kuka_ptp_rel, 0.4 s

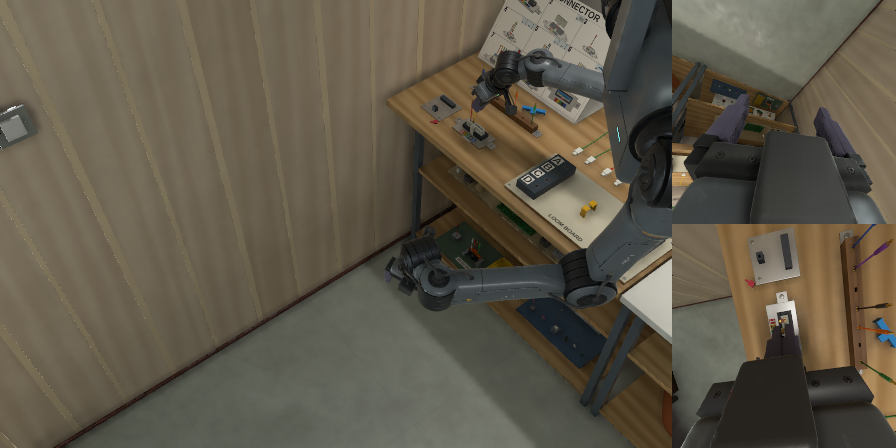R joints -23 7 39 100 -24 -58 40, 287 -565 109, 29 -31 -90, -74 -67 0, 5. L joints 6 -8 7 85 -70 -81 128, 446 102 136, 10 -28 -95, 90 -39 21, 94. Torso joints 618. Base. Camera 424 1053 1496, 12 -63 -76, -99 -12 -6

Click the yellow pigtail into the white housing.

R: PTP_REL {A1 0.05, A2 0.36, A3 -0.67, A4 -1.17, A5 1.05, A6 0.90, A7 -0.42}
R: GRIP(0.0)
